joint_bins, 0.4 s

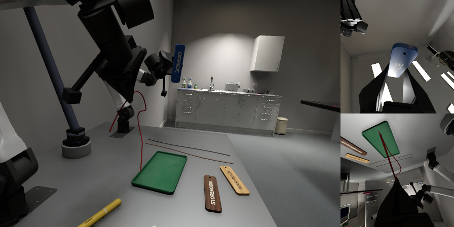R joints 15 -16 93 77 50 -50, 275 -157 257, 16 71 -69, -97 26 4, 0. L joints 0 -29 143 -62 39 33, 353 154 363, 50 -77 39, 85 53 -3, 39. Camera 435 -555 317, -13 97 -21, 99 15 6

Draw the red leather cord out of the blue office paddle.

125 129 126 133 128 125 0 127 126 129 129 128 127 98
